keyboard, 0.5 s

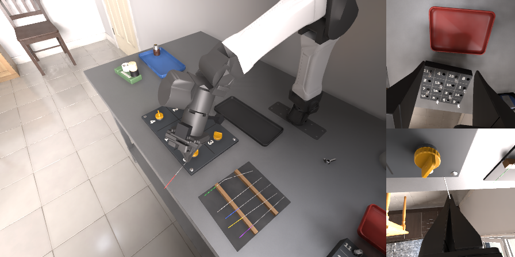R -16 438 273, -30 82 -49, 84 -1 -54, 0. L 431 358 78, -4 100 1, 58 3 -81, 75. Camera 496, -1 75 66, 100 1 0

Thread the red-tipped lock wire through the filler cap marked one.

R> a93 f1 w29 k2 q5 j5
